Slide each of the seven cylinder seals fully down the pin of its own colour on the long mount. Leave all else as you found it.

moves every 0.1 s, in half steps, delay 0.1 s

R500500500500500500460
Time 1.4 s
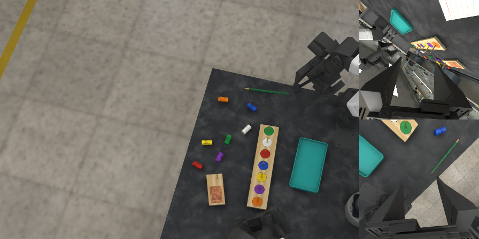C565 R565923463469595503437477574075 L535923364517549586416553486075

R496500502503496500460
R490502502507490501460
R480502504514480499479
R470502505521470501500
R462502508525462499500
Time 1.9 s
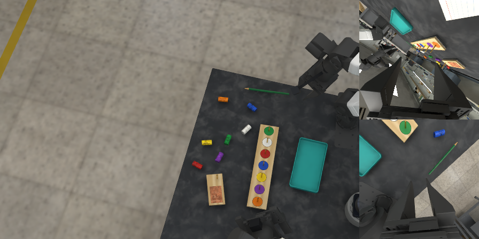C565 R562924463468595506430473566030 L535923364517549586416553486075

R457502511527460500500
R452500513528460502500
R449502510528460502500
R448504509528458499500
R447504510530458500500
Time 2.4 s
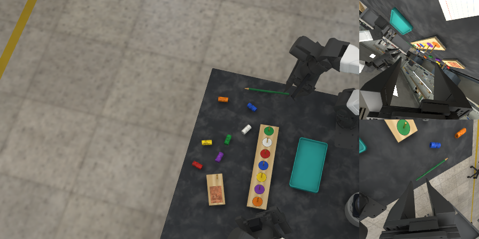C565 R554924465466593514416463540030 L535923364517549586416553486075

R445504512530458500500
R445504512528458502500
R442504509527458500500
R444504508527458500500
R445504506528460502500
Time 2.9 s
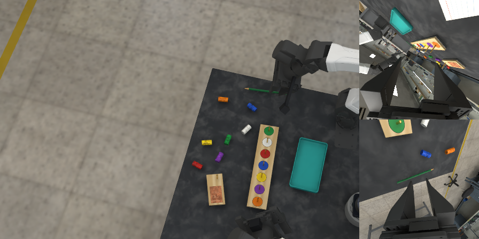C565 R543926467460589521409459504030 L535923364517549586416553486075

R445504506528460502500
R446504508530460500500
R445504509530458500500
R446506508528458502500
R446508508527458500500
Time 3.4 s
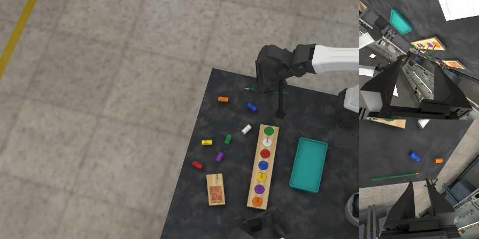C565 R531927468453584526413461469030 L535923364517549586416553486075

R446508508527460500500
R444508508530460500500
R442506509528458502500
R442508509528458502500
R441508511528460502500
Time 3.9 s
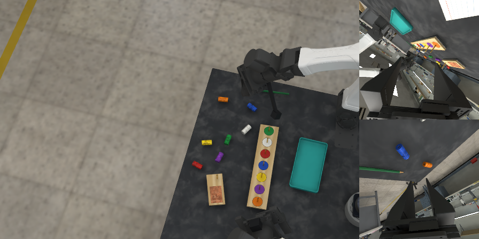C565 R520929470444579527428470438030 L535923364517549586416553486075

R444510508528460499500
R445510506528458499500
R448510506527458500500
R454510506528458502500
R459510506528458502500
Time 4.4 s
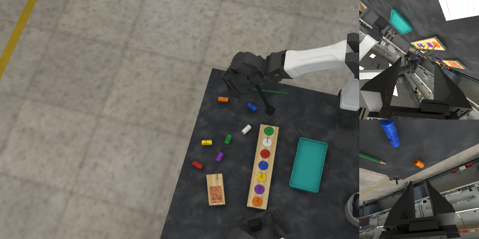C565 R509932472437574524450485414030 L535923364517549586416553486075

R466514504526462502500
R476520502520470502500
R486520501513480501500
hold
hold
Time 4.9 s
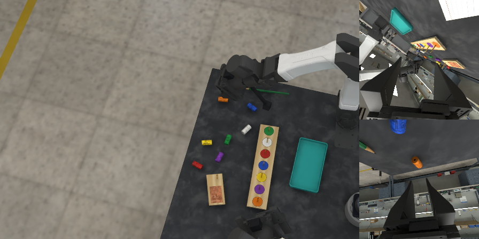C565 R504935473431569521470499404030 L535923364517549586416553486075

hold
R500516494500488500500
R500524494500480500500
R501532493500476500500
R504536498501478501500
R503542500501482501500
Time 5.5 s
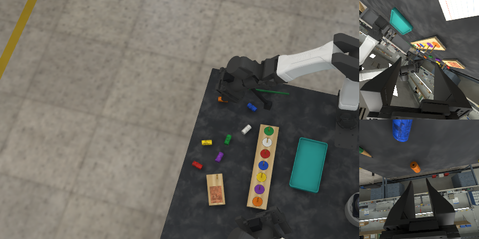C565 R504938472430569515479500402030 L535923364517549586416553486075

R504548498500486500500
R503544500
R503534503
R501520501
hold
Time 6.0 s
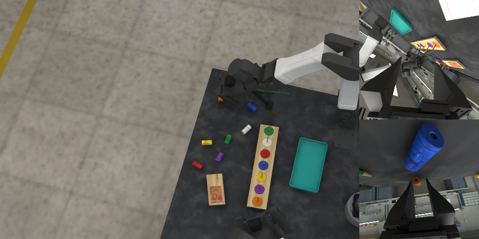C565 R505946472428569508488500401030 L535923364517549586416553486075

R501506501
hold
R501506501500500500470
hold
hold
hold
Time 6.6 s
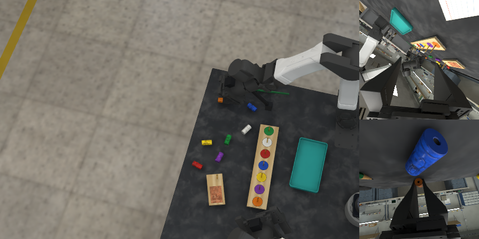C565 R504946472428569508488500401015 L535923364517549586416553486075

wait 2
R503490500496502493500
R501474499491506486500
R503464491485510478500
R502460483481514474500
R507466466479518470500
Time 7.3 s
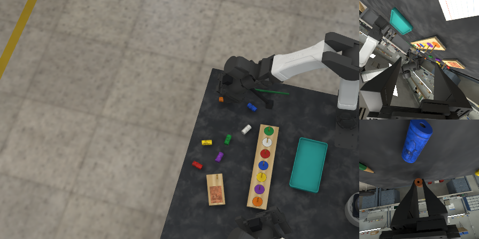C565 R505943471435576506484495401015 L535923364517549586416553486075

R514472444478518465500
R518478422476516464500
R521478413476516464500
R522478406476516464500
R523478402477518463500
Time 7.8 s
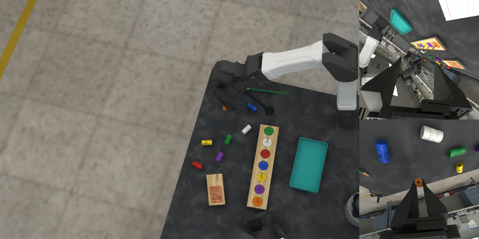C565 R509938457457590499470484406015 L535923364517549586416553486075

R526478401477518463500
R528478403477518463500
R528478403476516464500
R528480400476516464500
R527480397476516464500
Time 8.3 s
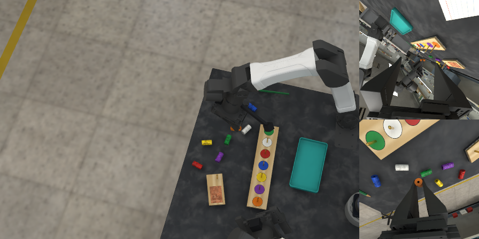C565 R514933437481597487453479414015 L535923364517549586416553486075

R529480396477518463500
R527482394477518463500
R526482393476518464500
R524484392476516464500
R523484393476516464500
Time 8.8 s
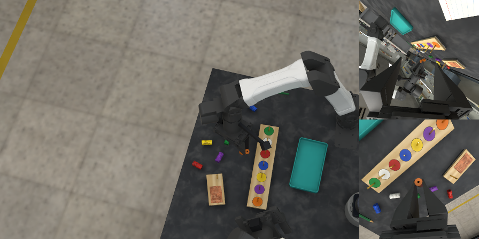C565 R520930415504596471437480425015 L535923364517549586416553486075

R522484394475516463500
R523482399475518463500
R522482403477518463500
R521482410477516463500
R516484422476516464500
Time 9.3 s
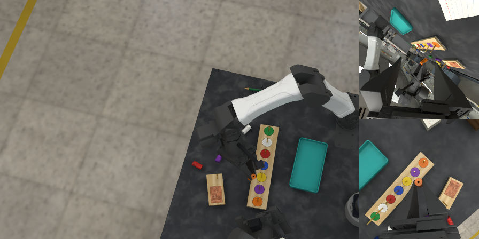C565 R525926393524585453424486437015 L535923364517549586416553486075

R513486436476516464500
R511498456480514468500
R507508471485512475500
R505512486490508485500
hold
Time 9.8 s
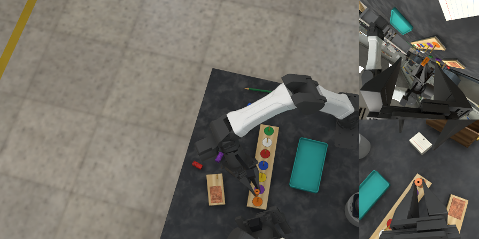C565 R527925383535571438416495447015 L535923364517549586416553486075

hold
hold
R505514494498500496500
R508524494497500494500
R507522496
R504514496497500497500
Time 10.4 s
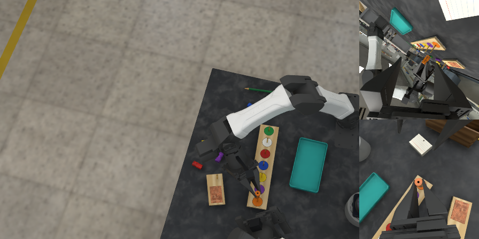C565 R528927382536569437415496447015 L535923364517549586416553486075

hold
hold
hold
R506502497
R507502496
R506502497497500500500
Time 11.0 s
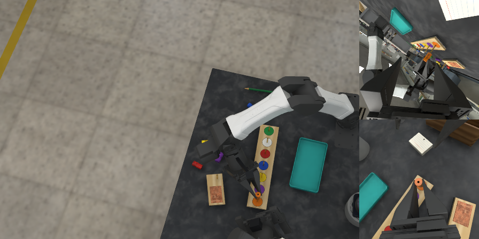C565 R528929382537568436415496447015 L535923364517549586416553486075

hold
R503496497
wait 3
R503496497
R503506497499500501500
R501514499
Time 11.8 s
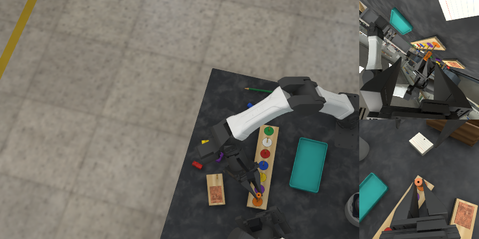C565 R529930382537567436415496447015 L535923364517549586416553486075

R501514499
hold
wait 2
R501516499501500499509
R504530498
R504538498
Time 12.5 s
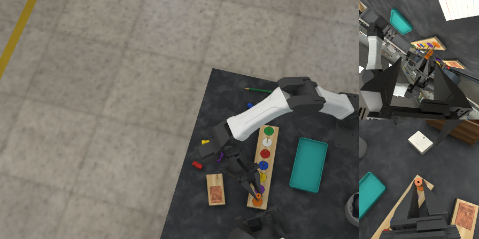C565 R529932382536568436415495447015 L535923364517549586416553486075

R506538500
R506532500
R504526498
R504520498
hold
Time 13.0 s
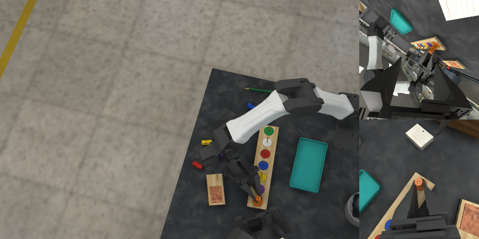C565 R529938381535568436415495448015 L535923364517549586416553486075

hold
R506510500501498499510
hold
hold
hold
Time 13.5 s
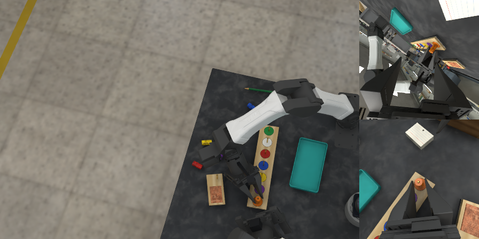C565 R529938382536568435415495447025 L535923364517549586416553486075

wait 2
R500490508503498500500 L491494492500496500500
R495472514506498503500 L479490481500490500500
R491458513513496512500 L463486469500482500500
R483456512521496522500 L453484462500476500500
R472464518525494529500 L455486461501478501500
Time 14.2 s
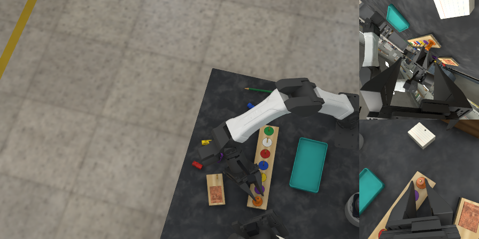C565 R528935383535572440416495446025 L531922361511549586418553480075

R465480522529492533505 L463488466501482501500
R459492527532490533500 L479492478
R456496530534490534500
R450494533534490534500 L496494496
R447496533534490534500
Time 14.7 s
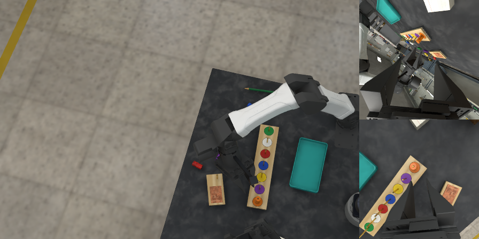C565 R520932389519589459421489439030 L525921356502549587420553472075

R446496535534490534500
R446498537534490534500
R448500536534490531500
R448502536534492531500
R446502535534492531500
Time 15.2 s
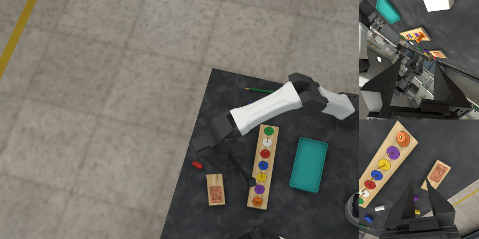C565 R509931396497598483429486431030 L525920355502549587420553472075

R446504535534490531500
R446506535535490533500
R443506535534490534500
R440512535534490534500
R442518536532490533500
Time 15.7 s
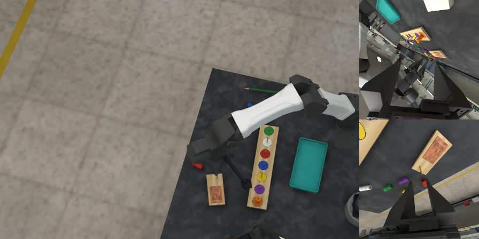C565 R497932404473596507437488424030 L525920355502549587420553472075

R448520536534490534500
R453520533534490534500
R461520527534490534500
R467518521532492533500
R475520515528492529500
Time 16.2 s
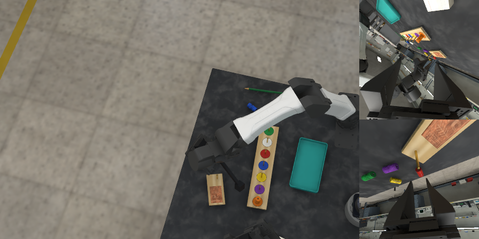C565 R487937411451583526444493417030 L525920355502549587420553472075

R483520509522494523500
R490512505513496515500
R496504502
hold
hold
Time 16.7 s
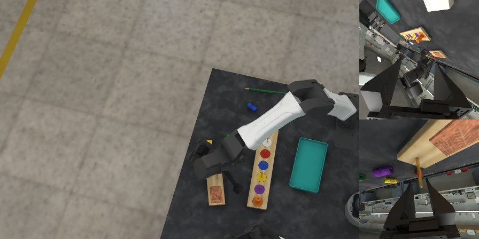C565 R484941413440572534447497415030 L525920355502549587420553472075

R500506497500496503500
R498518496500494503500
R500528494500494503500
R498528493
R497526497
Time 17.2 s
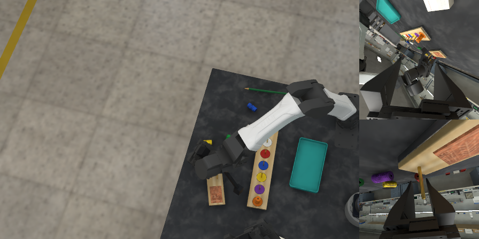C565 R484945412438571533450496414030 L525920355502549587420553472075

R499522499
R501518496
hold
hold
hold
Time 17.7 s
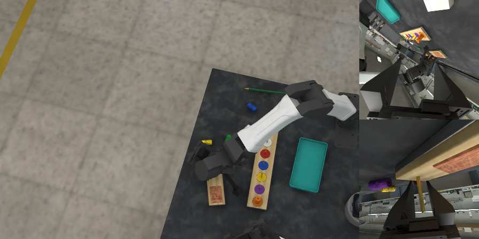C565 R483946412438571533450495414030 L525920355502549587420553472075

R506510503
R506512505
hold
R506508503
hold
R506508503500498497500
hold
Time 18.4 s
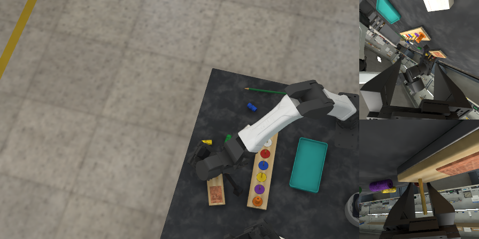C565 R483947413437571532450495414030 L525920355502549587420553472075

R506508503500498497470
hold
hold
R503508500
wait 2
R504490501503494494500
R504474501508488488500
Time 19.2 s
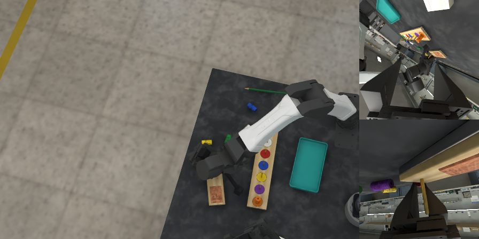C565 R484947413437571532450496413015 L525920355502549587420553472075

R506462503515478484500
R504456498519472482500
R511458502522468479500
R519462504523466478500
R527470503525464476500
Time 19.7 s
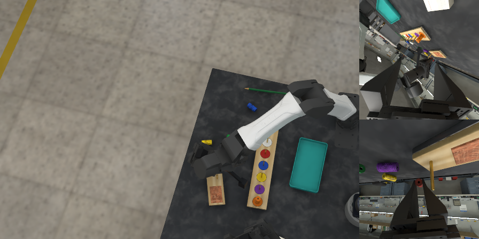C565 R485941413441574531465511407015 L525920355502549587420553472075

R534474502525464476500
R537474501525464476500
R537474501523464478500
R535476503523464478500
R535478503523464478500
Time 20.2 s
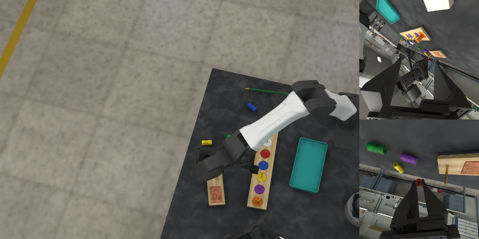C565 R493937414447579531494532406015 L525920355502549587420553472075

R535480503523464478500
R534482504523464478500
R534482504523464478500
R536482506523464478500
R537482507525464476500
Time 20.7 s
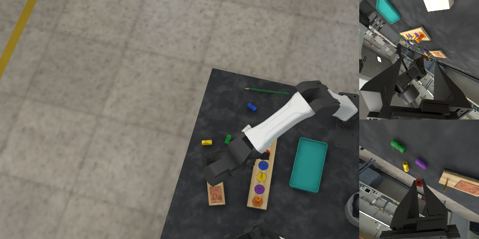C565 R500934416453582532524547415015 L525920355502549587420553472075

R539484509525464476500
R541486508526464475500
R541488508526464475500
R540488504526464478500
R537488504526464478500
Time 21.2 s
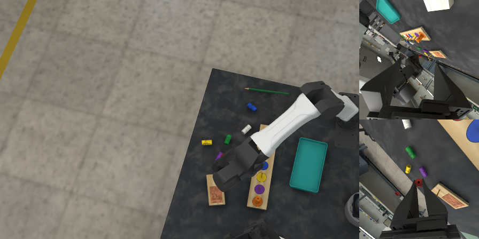C565 R508932417459584535554553435015 L525920355502549587420553472075

R538486506526464478500
R540486507526466478500
R540486507526464478500
R537486507525464476500
R537488507525464476500
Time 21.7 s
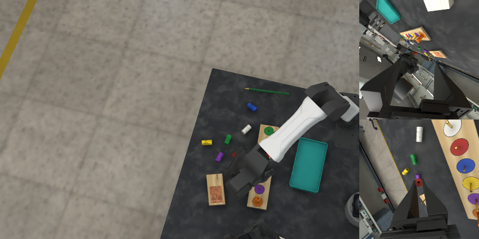C565 R516930418464584541576552462015 L525920355502549587420553472075

R539488509526466478500
R540488510526464478500
R539486511526464478500
R536486511526464478500
R534488510526464478500
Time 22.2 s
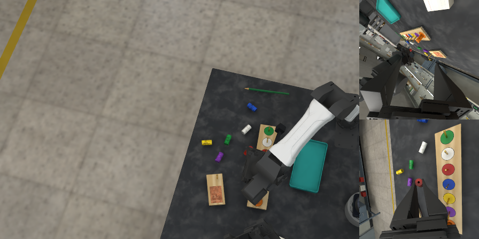C565 R525928419467582547591541493015 L525920355502549587420553472075

R534488510526464478500
R536488509526464475500
R534488510526464475500
R533490509526464478500
R527490509526464478500
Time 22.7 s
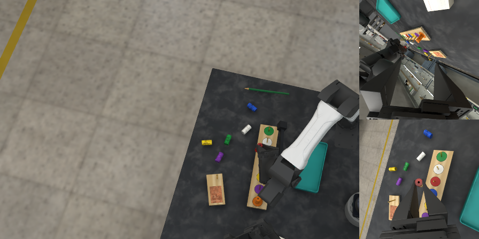C565 R532926421468578553595523523015 L525920355502549587420553472075

R521492506526466478500
R514502505522470479500
R513510504516476485500
R507510504
R504504501506492497500
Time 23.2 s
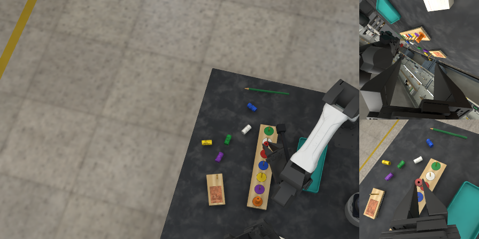C565 R536927422467574559588502547015 L525920355502549587420553472075

hold
hold
R500510500499498499500
R500520500496498499500
R500520497
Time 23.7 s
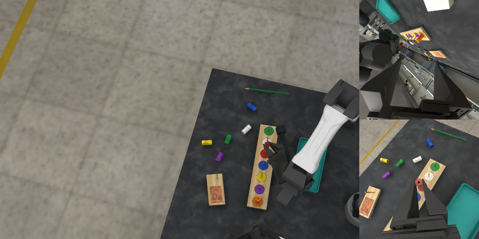C565 R537928422467574559587500549015 L525920355502549587420553472075

hold
hold
hold
R500504503
R502510504500500497500
R503520503
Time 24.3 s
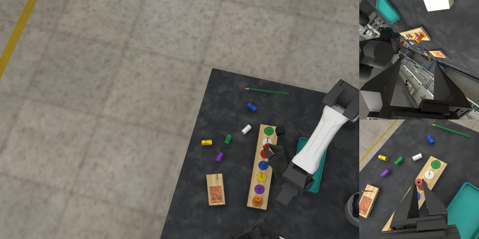C565 R537930422467575557587501549015 L525920355502549587420553472075

R500526503
R500524503
hold
hold
hold
